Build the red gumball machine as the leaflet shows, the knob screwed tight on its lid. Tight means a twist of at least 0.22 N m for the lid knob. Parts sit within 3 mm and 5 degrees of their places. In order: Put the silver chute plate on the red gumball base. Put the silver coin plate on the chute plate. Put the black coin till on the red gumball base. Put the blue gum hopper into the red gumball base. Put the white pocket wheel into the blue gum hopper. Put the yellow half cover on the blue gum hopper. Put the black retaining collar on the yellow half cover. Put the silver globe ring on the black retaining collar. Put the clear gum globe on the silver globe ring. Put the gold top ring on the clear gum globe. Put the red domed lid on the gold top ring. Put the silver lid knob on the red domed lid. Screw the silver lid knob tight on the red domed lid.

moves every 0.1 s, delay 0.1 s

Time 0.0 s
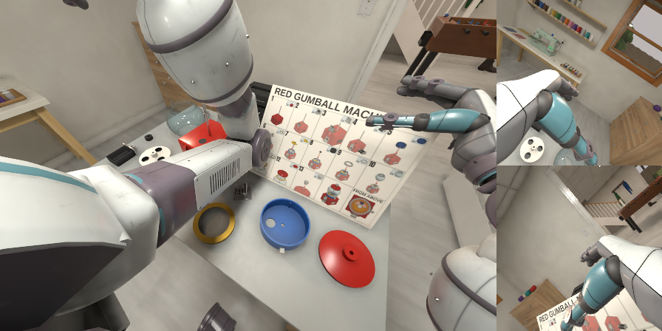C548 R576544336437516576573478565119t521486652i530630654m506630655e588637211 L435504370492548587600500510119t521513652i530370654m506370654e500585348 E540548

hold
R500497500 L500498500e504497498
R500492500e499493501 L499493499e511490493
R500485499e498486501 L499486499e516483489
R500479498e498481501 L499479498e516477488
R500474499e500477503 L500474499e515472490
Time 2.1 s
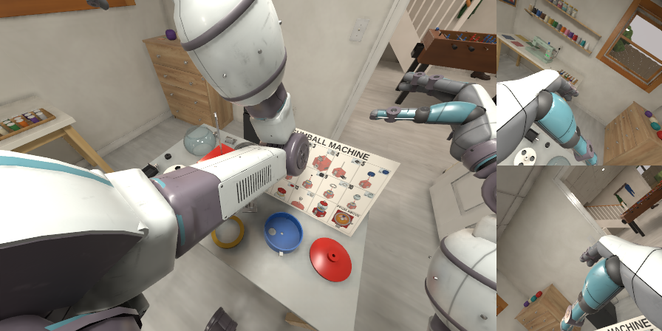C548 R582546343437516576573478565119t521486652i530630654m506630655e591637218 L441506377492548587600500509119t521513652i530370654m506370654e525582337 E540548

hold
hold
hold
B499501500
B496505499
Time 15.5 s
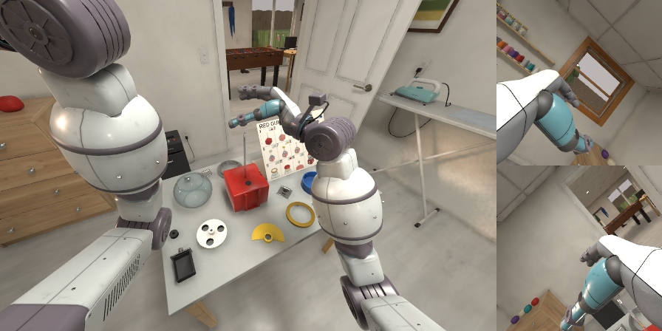C542 R494547369403516519515478596119t521486652i530630654m506630655e581639279 L396489322416503554550541576043t522487653i521401655m508446593e426609312 E500541

L534476508500502520500t500490500i501514499m500500497e481499494
L534476508499503520500t500499500i500501500m500500499e481498495
L534477508499504519500t500496500e481497497
L534478508499504519500t500499500m500500502e480496497
L535479508499505520500m500500501e479495497
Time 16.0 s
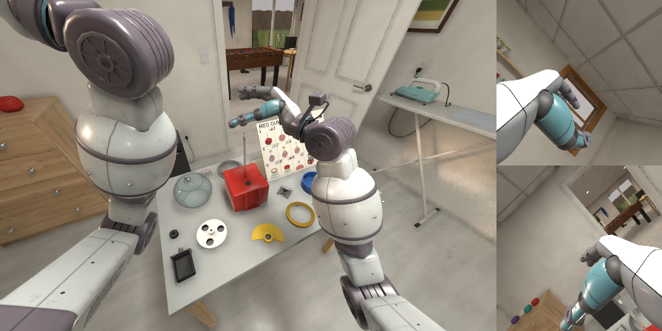C541 R494547369403516519515478596119t521486652i530630654m506630655e581639279 L414475326422476558536557573036t522482653i522404655m508446592e416608311 E500541

L535480509498505520500e479494497
L535482510498506519500e479493497
L536485512498507519500e479493496
L537490514497507519500e478494495
L536496518496508519500
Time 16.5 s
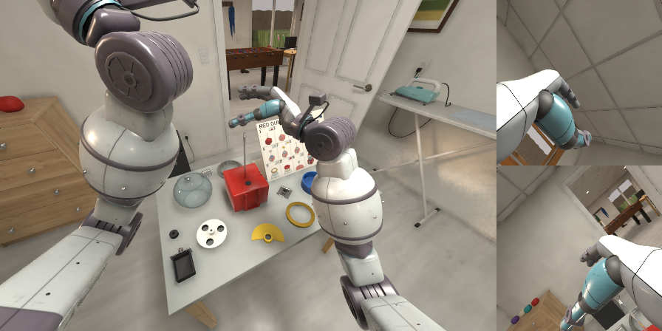C541 R494547369403516519515478596119t521486652i530630654m506630655e581639279 L434466333440455566522571567036t522481653i521404655m508446593e406605310 E500541

L535502521496509518500
L531511523496509518500
L526519524495509518500
L520525524494510517500
L516529524493510516500e456501469
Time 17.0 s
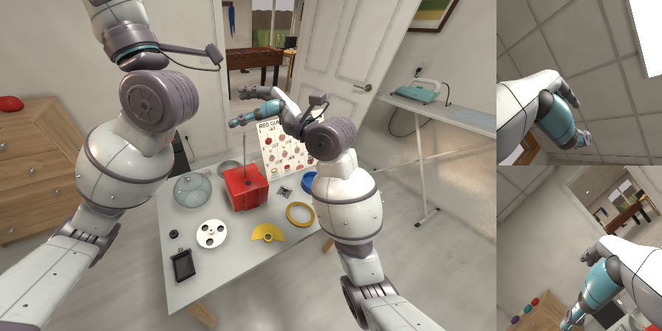C542 R494547369403516519515478596119t521486652i530630654m506630655e581639279 L452474347470447579506582557036t522481653i521404655m508446593e392606300 E500541

L512533524493510516500e452497466
L508535523493510516500
L504536523491511515500
L502535522491511515500
L501536521491511514500
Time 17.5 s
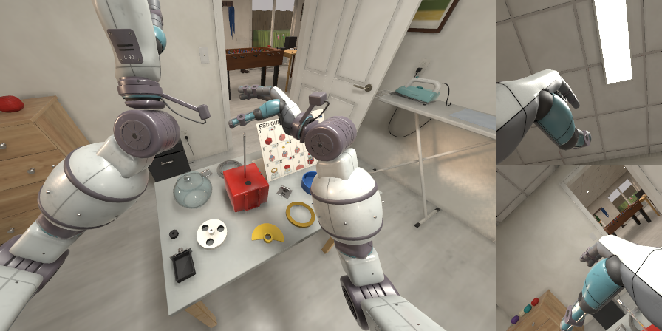C542 R494547369403516519515478596119t521486652i530630654m506630655e581639279 L457491358497453588493588547035t522481653i521404655m508446593e368604282 E500541

L500536521490510514500
L498536520489510513500
L497533518489510512500
L498522512493506508500
L500507504497502503500
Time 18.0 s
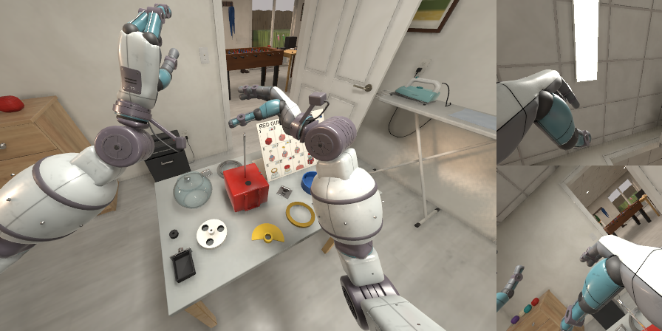C541 R494547369403516519515478596119t521486652i530630654m506630655e581639279 L457509368520470593480592534035t522481653i521404655m508446593e353595268 E500541

L501501501
hold
L499502501499501501500
L498515507495504505500
L497529515491507509500
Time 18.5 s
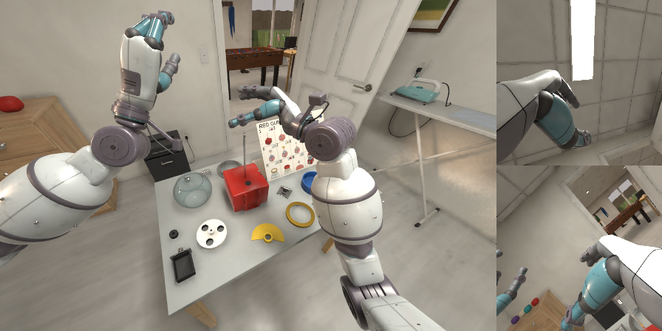C542 R494547369403516519515478596119t521486652i530630654m506630655e581639279 L457514370526477594477593529035t522481653i521404655m508446593e351593266 E500541

L495535519488509511500
L495536520487510511500e483480485
L495536519486510510500
L495536519486509510500
L495535518486509510500e492486495
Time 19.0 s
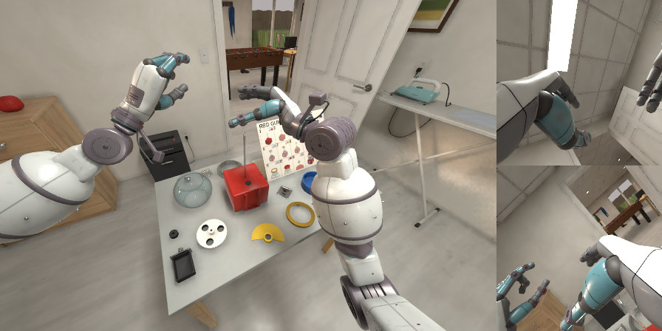C541 R494547369403516519515478596119t521486652i530630654m506630655e581639279 L456533379542503591464592514035t522481653i521404655m508446593e344586259 E500541

L495534518486508509500e489474499
L494530516487507508500e488466501
L495525513488506507500
L496523512489505506500
L497522511489504505500e493466506
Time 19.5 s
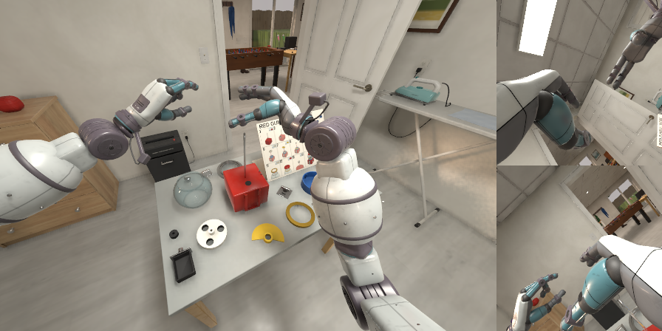C541 R494547369403516519515478596119t521486652i530630654m506630655e581639279 L454550387550528582452588499035t522481653i521404655m508446593e338569260 E500541

L497523511489504505500e496470507
L496523511489504505500e498469509
L496522511489505505500e499468510
L496524511489505505500e501470512
L496524512488504505500e503472514
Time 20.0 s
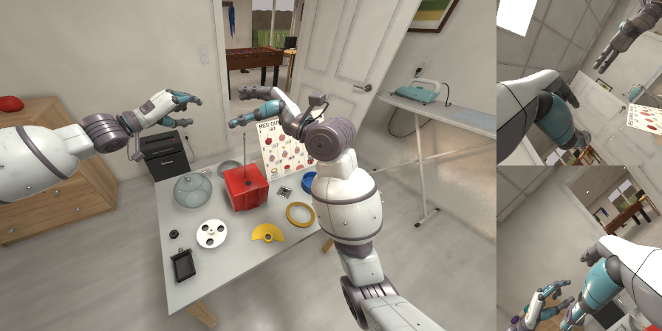C541 R494547369403516519515478596119t521486652i530630654m506630655e581639279 L452563393553548570444582487035t522481653i521404655m508446593e338554265 E500541

L496527513487504506500e505473516
L495531515485504507500e508472520
L495535517483505507500e511470524
L495538518482504507500e514467527
L494538518481504507500e518466530
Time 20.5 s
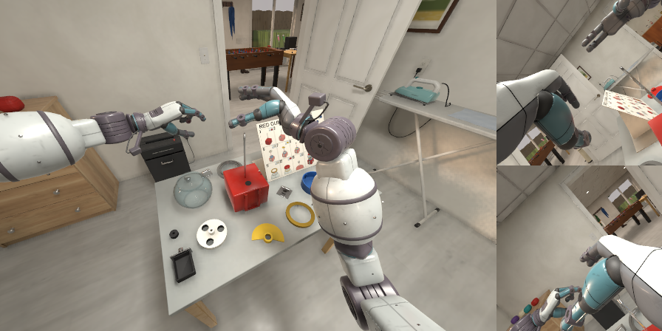C541 R494547369403516519515478596119t521486652i530630654m506630655e581639279 L449582401552570550434569471035t522481653i521404655m508446593e343539276 E500541

L494538517481503507500e522469533
L494537517482503507500
L494539517482503507500
L495539518481502507500
L495540517481502507500
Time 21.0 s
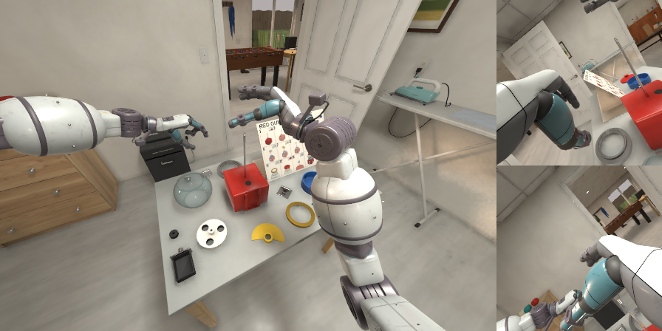C541 R494547369403516519515478596119t521486652i530630654m506630655e581639279 L445604409545587519425548455035t522481653i521404655m508446593e357528295 E500541

L496540516482501506500e533501534
L496541515482501506500e533513533
L496541514482501506500e534520532
L496542513482500506500e534528530
L497543512482500506500e538530529
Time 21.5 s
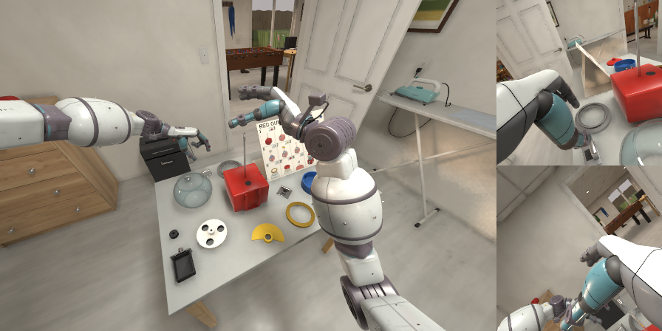C542 R494547369403516519515478596119t521486652i530630654m506630655e581639279 L442626415535593486420523445035t522481653i521404655m508446593e375536313 E500541

L498543510482500506500e542534528
L500539507484500506500e540535523
L501530503488499504500
L502519500492499503500
L501509500
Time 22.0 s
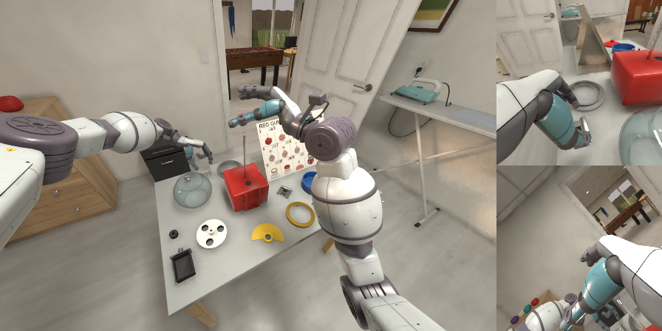C542 R494547369403516519515478596119t521486652i530630654m506630655e581639278 L442644417529588462419501441035t522481653i521404655m508446593e393552323 E500541

hold
L499500500
hold
hold
hold
L502510499
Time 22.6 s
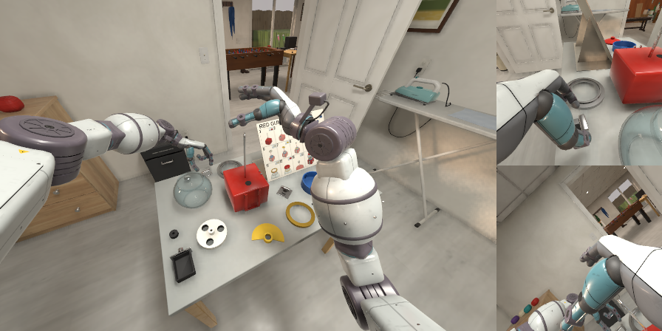C542 R494547369403516519515478596119t521486652i530630654m506630655e581639279 L442644417528588462419500441035t522481653i521404655m508446593e394552324 E500541

L503520498
L503522497
L503516498
L502508499
hold
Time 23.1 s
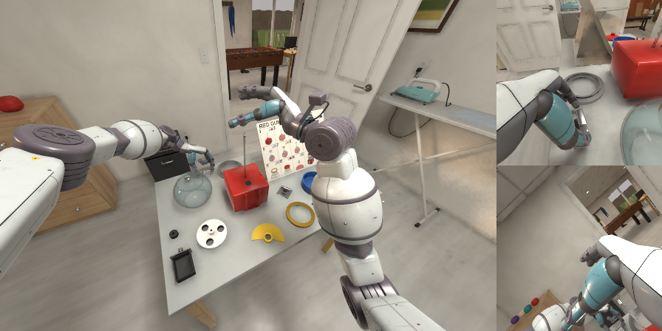C542 R494547369403516519515478596119t521486652i530630654m506630655e581639278 L443653416528588462419500441035t522481653i521404655m508446593e396558324 E500541

L500500500
Lt500498500i500502500
Lt500495500i500505500
Lt500491500i501508500
Lt500489500i501510500
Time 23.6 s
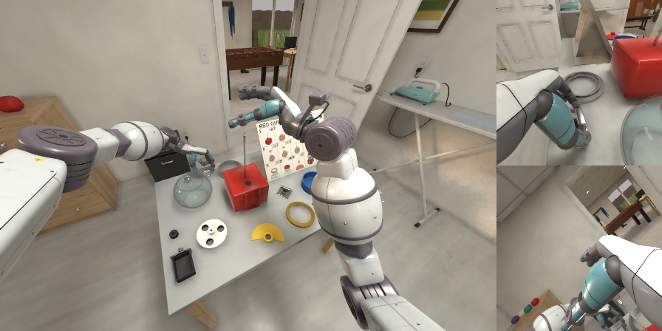C542 R494547369403516519515478596119t521486652i530630654m506630655e581639279 L443653416528588462419500441031t522478653i522407655m508446593e396558324 E500541

Lt500498500i500503500
Lt501489498i502512498m500500497
Lt501478494i503523494m500501496
Lt503470491i505530491
Lm500500496
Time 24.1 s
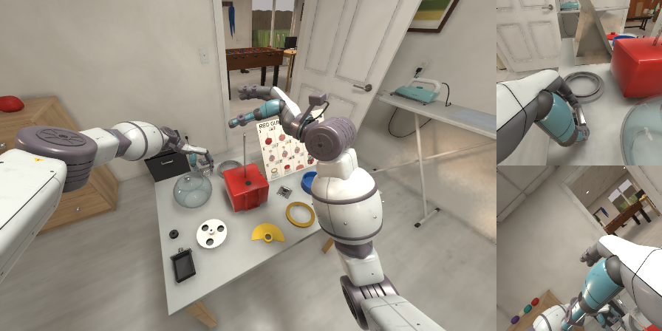C542 R494547369403516519515478596119t521486652i530630654m506630655e581639279 L443653416528588462419500441019t521470653i523414654m509447589e396558324 E500541

Lt503470491i505530490m500500496
Li504531490m500500496
Lm500500496
Lm500500496
L500498500
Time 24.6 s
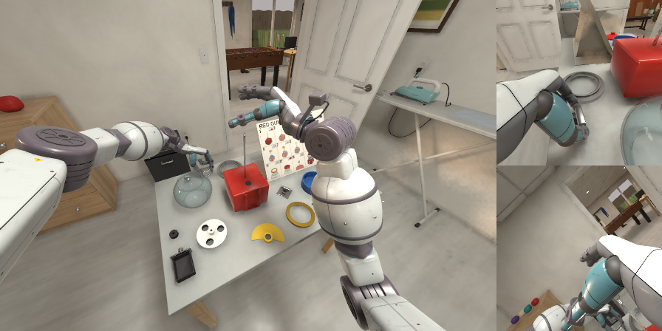C542 R494547369403516519515478596119t521486652i530630654m506630655e581639279 L443653416528588462419500441019t521470653i522414654m509446583e396558324 E500541

L500488499501501500500i505529491m500500497
L500478498503501500500t503471492m500499497
L500470495509501500500
L500468489515502501500
L501467484518503501500t503473492i504528491m500499499
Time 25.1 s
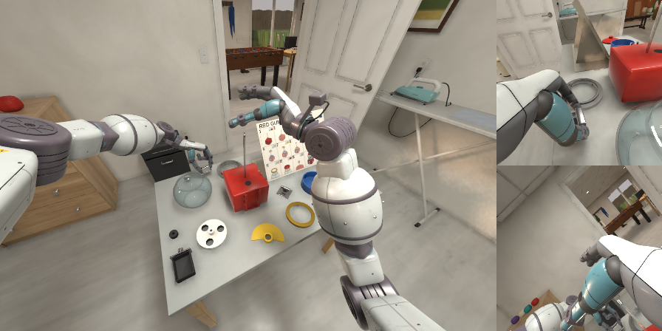C542 R494547369403516518515478596119t521486652i530630654m506630655e581639278 L443642414526593473418507443020t521470653i523414654m509445579e384545319 E500541

L503468480518503501500
L505470478518503501500i504527492e460471468
L506471478519503502500e464474468
L507473476519502502500e468477469
L508475474518502502500e471480469
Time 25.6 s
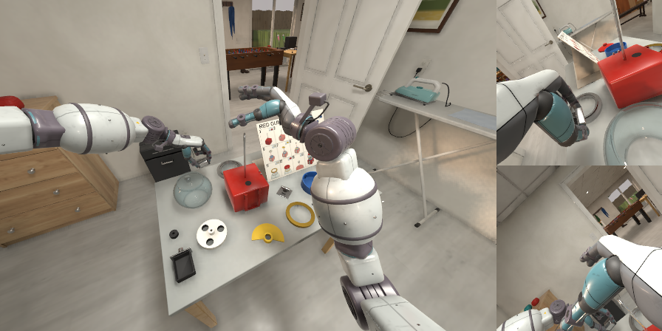C542 R494547369403516518515478596119t521486652i530630654m506630655e581639278 L446626404522597506415522453020t522470653i523414655m509445579e363530302 E500541

L510476474518502503500e475481472
L512478473517501505500e481479474
L514479473517500505500e487473478
L514482473516500505500
L512485480513500505500
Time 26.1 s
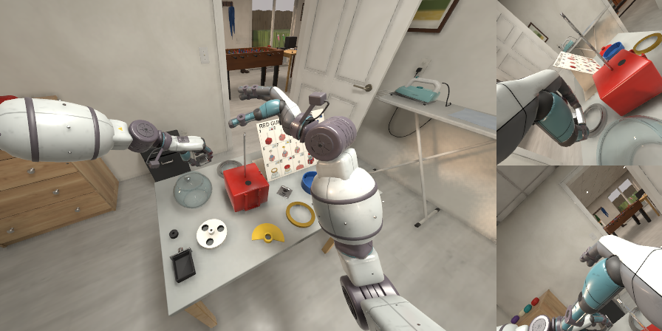C542 R494547369403516518515478596119t521486652i530630654m506630655e581639279 L452614391514591538412529462020t522470653i523414655m509445579e354516289 E500541

L509492485508500504500
L507495489506500503500
L507495490506500503500e505483499
L507494489507499503500e501491497
L511492484510499505500t504474493e499494496
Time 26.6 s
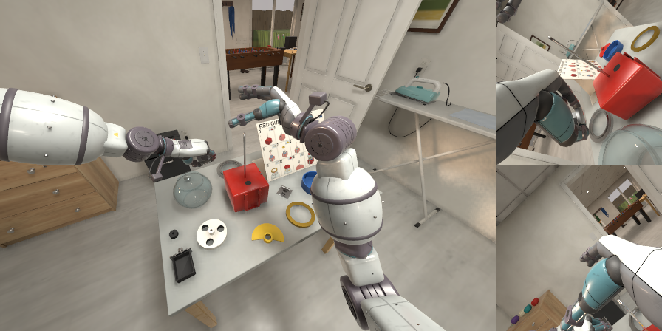C542 R494547369403516518515478596119t521486652i530630654m506630655e581639278 L456610385508586551411529466020t522470653i523414655m509445579e357506288 E500541

L517492476513498508500e501494498
L522490473515497511500e505493503
L524493472515497512500e508496509
L525494473514497512500e513502516
L526497474513496513500e516509523
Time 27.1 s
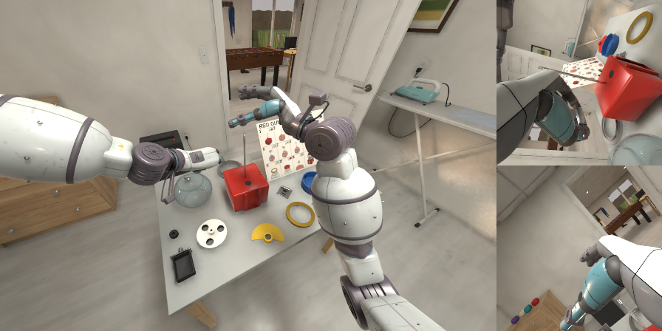C541 R494547369403516519515478596119t521486652i530630654m506630655e581639279 L466605372491570571407520468020t523470653i523414655m509445579e360504291 E500541

L527499476513496514500e521515530
L529501476512496514500e528521536
L532502476511496513500e534527540
L534504476509497512500e537535540
L539508477505498507500e535545537
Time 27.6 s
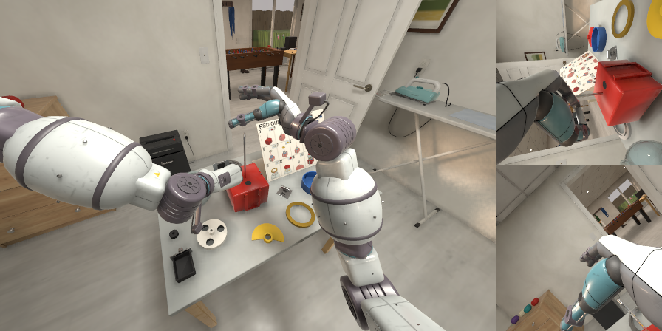C542 R494547369403516519515478596119t521486652i530630654m506630655e581639279 L482605359470549582407504464020t523470653i523414655m509445579e375516310 E500541

Re500500500 L543511477e540542535
L545517481e550533534
L547519487501500500500e555526533
L540530494e549529526
L529533503e536528517
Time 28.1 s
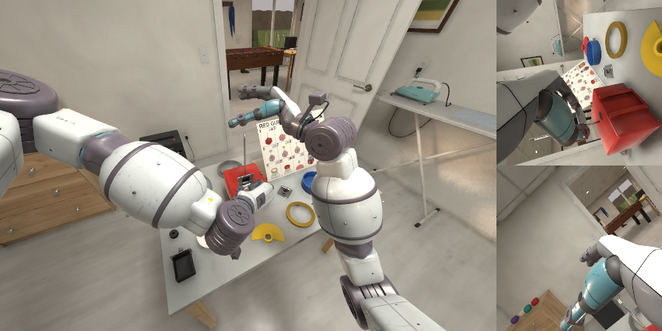C541 R494547369403516519515478596119t521486652i530630654m506630655e580639279 L504614350468548582407503462020t523470653i523414655m509445579e400534327 E500541

L514531509e519523508
L502527509500501500500e505517502
L497515507
hold
hold
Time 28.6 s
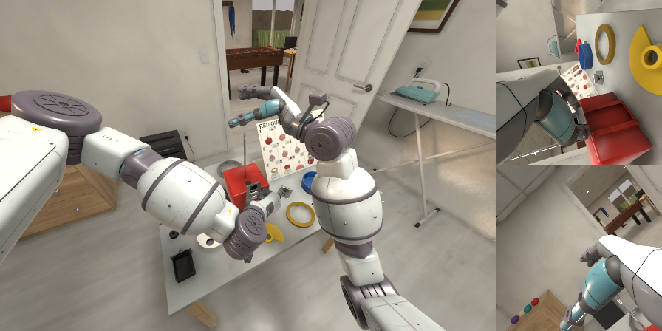C542 R494547369403516519515478596119t521486652i530630654m506630655e581639279 L508625354469547582407503463020t523470653i523414655m509445579e405542329 E500541

hold
hold
hold
L499502502502500501500
L498504503503501502500
L499505503
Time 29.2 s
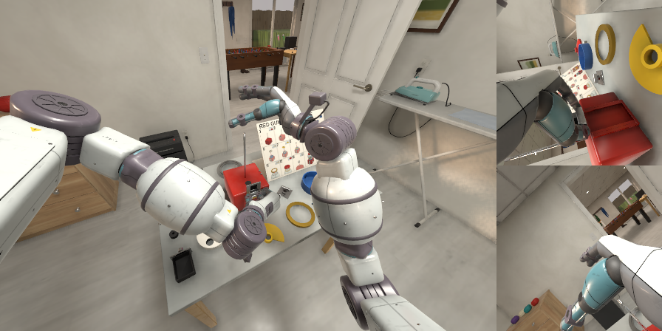C541 R494547369403516519515478596119t521486652i530630654m506630655e581639279 L508626354468546583407502463020t523470653i523414655m509445579e405543329 E500541

L499504502501500500500
L499503500
L498502500
L499503500
L500505500
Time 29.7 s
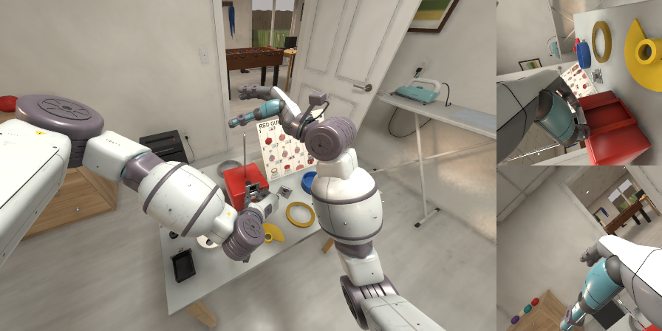C542 R494547369403516519515478596119t521486652i530630654m506630655e581639279 L507628355468544584407502464020t523470653i523414654m509445579e405544329 E500541

hold
Lt501473493
hold
hold
L501511500e498516498
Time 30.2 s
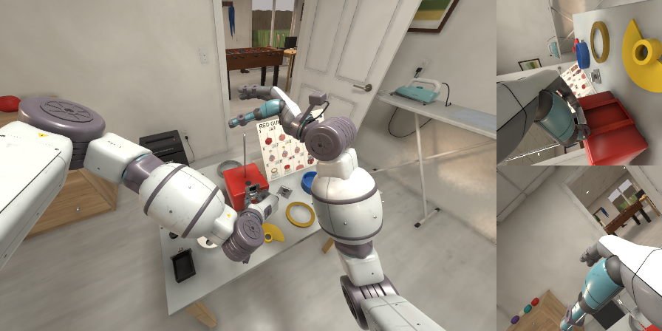C541 R494547369403516519515478596119t521486652i530630654m506630655e581639279 L507629355468544584407502464020t523470653i523414655m509445579e405545329 E500541

L501523501e494532495
L499530501t502474492i503526492e497533495
L499531500e499528496
L500532500e496535492
L500531501e493536490
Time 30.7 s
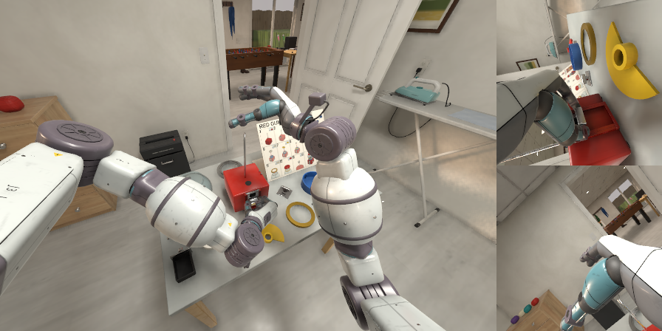C541 R494547369403516519515478596119t521486652i530630654m506630655e581639279 L507642355468544584407502463020t522470653i522414654m509445579e403562326 E500541

L499524500t502472492i504528492e498524494
L500516500
L500511501
L500509501
L500506500
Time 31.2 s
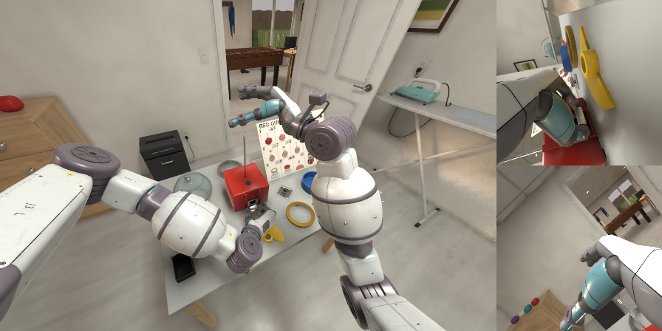C541 R494547369403516519515478596119t521486652i530630654m506630655e581639279 L507652355468544584407502464020t522470653i522414655m509445579e403570324 E500541

Lt502474493i504527492
hold
Lt502475493i504526492
hold
hold
Lt501487497i502513497
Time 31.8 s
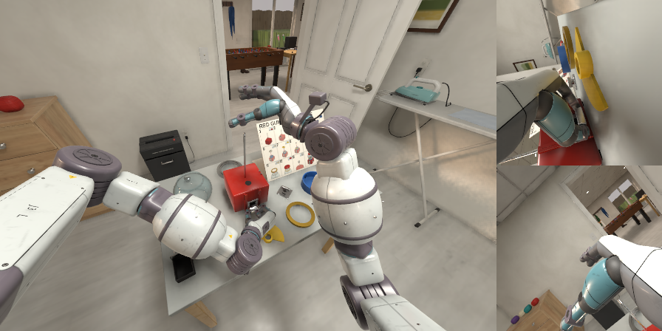C541 R494547369403516519515478596119t521486652i530630654m506630655e581639279 L507653355468544584407502464022t522471653i522413655m509445579e403570324 E500541

Lt500499500i500500501
Lt500501500i500499500
hold
Lt500501500i500500499
Li500499500
Lt500505500i499496500m500500501
Lt500506500i499494500m500501506
Lt499504500i499496500m500500507
Li500499500m500500507
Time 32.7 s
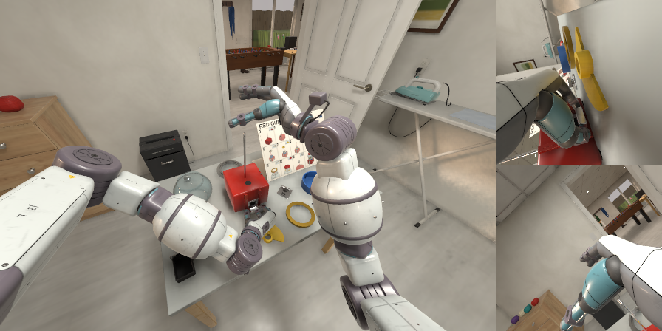C542 R494547369403516519515478596119t521486652i530630654m506630655e581639279 L507653355468544584407502464030t522477653i522407655m509445582e403570324 E500541

L501497497t500502500i500499500m500500507
L503491490t500502500i500498500m500500506
L506487485m500501505e505497503
L507485483m500500503e507496504
L505488487
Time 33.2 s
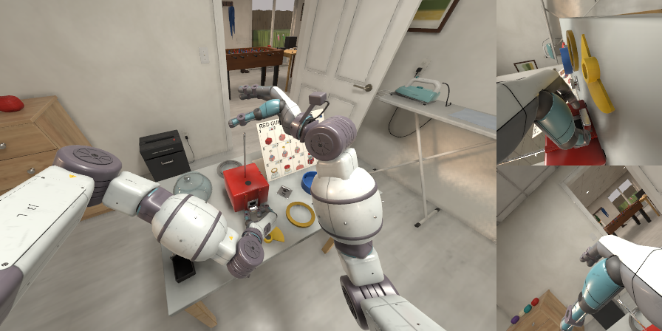C541 R494547369403516519515478596119t521486652i530630654m506630655e581639279 L509648350469544584407503464033t522479653i521405655m509446592e405569325 E500541

L502495494
hold
L500500500
hold
Rm500499500 L500500500
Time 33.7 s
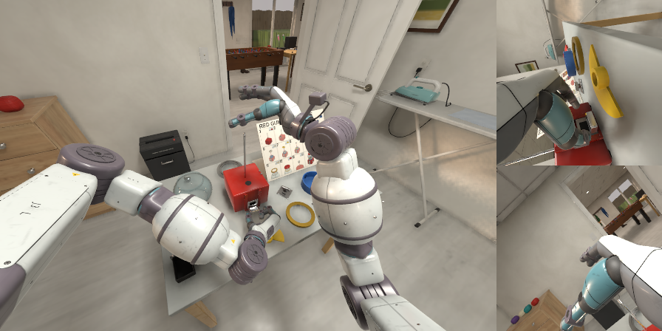C542 R494547369403516519515478596119t521486652i530630654m506630655e581639279 L510647348468544584407502464034t521479653i522405655m509446593e405569325 E500541

Ri497500500m500482500
Ri494500500m500450485
Ri493500499m502433457
Ri494500499m503445442
Rm503473454
